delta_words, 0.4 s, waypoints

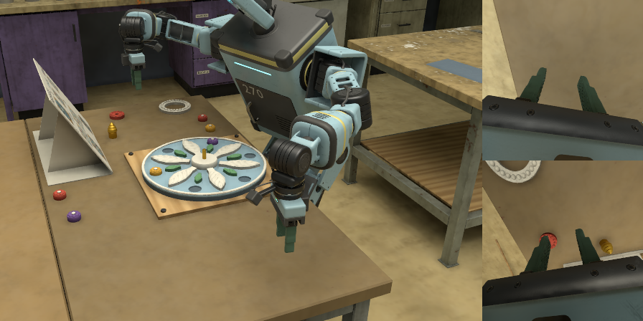R -368 691 1941, -1 100 0, 38 1 -92, 43. L 108 744 1061, 0 100 1, -23 -1 97, 53. Base. Camera 835, 1 46 89, 100 -1 0

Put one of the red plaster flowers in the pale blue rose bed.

R right 0 tipaway 0 L up 1 tipaway 0 B505500374
